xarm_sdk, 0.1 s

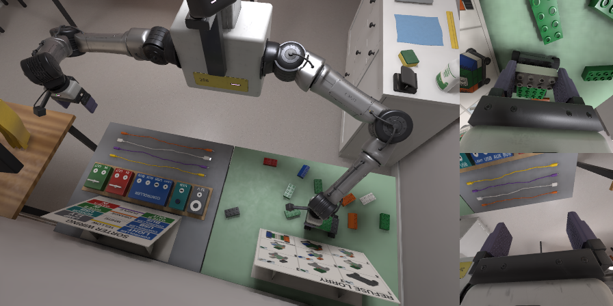R 315 -449 435, 0 0 -100, 0 -100 0, 94. L 435 436 71, 0 0 -100, -100 9 0, 62. Camera 689 230 1110, -40 -16 -90, -23 97 -7
right.set_servo_cartesian([315.3, -449.5, 435.2, 179.9, 0.0, 0.1])
right.set_gripper_position(850)
left.set_servo_cartesian([435.0, 436.3, 70.8, -179.8, 0.0, -95.4])
left.set_gripper_position(564)

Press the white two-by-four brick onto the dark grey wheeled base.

right.set_servo_cartesian([315.5, -449.4, 435.3, 179.9, 0.0, 0.0])
left.set_servo_cartesian([435.6, 437.1, 60.8, -179.8, 0.0, -95.4])
left.set_gripper_position(474)
